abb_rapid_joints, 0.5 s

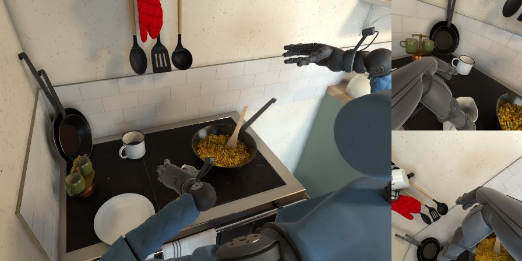R joints 65 40 -18 122 60 -75 109, 514 -151 491, 30 93 -20, 94 -33 -9, 96, tips 17 -13 122, 29 106 124, 6 107 125, -18 107 121. L joints 41 57 -59 140 0 -86 142, 479 223 162, 66 -46 -60, -59 -81 -3, 96, tips 17 13 122, 29 -105 124, 6 -107 125, -18 -107 121. Torso joints 387. Camera -94 414 803, 73 -30 -62, -36 -93 3
T_ROB_R: MoveAbsJ [65.4,39.6,-17.9,122.4,59.5,-75.3,108.9], vmax, fine, tool0;
T_ROB_R: g_MoveTo 96.0;
T_ROB_R: Set_thumb [16.8,-12.7,121.9];
T_ROB_R: Set_index [29.1,105.9,123.5];
T_ROB_R: Set_middle [5.6,107.0,124.6];
T_ROB_R: Set_ring [-18.0,106.8,121.1];
T_ROB_L: MoveAbsJ [41.0,57.4,-58.6,140.4,0.2,-86.3,141.6], vmax, fine, tool0;
T_ROB_L: g_MoveTo 96.0;
T_ROB_L: Set_thumb [16.8,12.8,121.8];
T_ROB_L: Set_index [28.9,-104.6,124.0];
T_ROB_L: Set_middle [5.6,-107.1,125.0];
T_ROB_L: Set_ring [-18.0,-106.9,121.2];
Set_torso [387.4];

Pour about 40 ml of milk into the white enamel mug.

T_ROB_R: MoveAbsJ [65.5,39.6,-17.9,122.4,59.6,-75.3,109.0], vmax, fine, tool0;
T_ROB_L: MoveAbsJ [36.6,39.5,-58.0,138.8,-15.5,-113.0,141.7], vmax, fine, tool0;
T_ROB_L: Set_thumb [16.9,12.9,121.7];
T_ROB_L: Set_index [29.3,-106.2,123.8];
T_ROB_L: Set_middle [5.6,-107.3,124.9];
T_ROB_L: Set_ring [-17.5,-106.9,121.3];
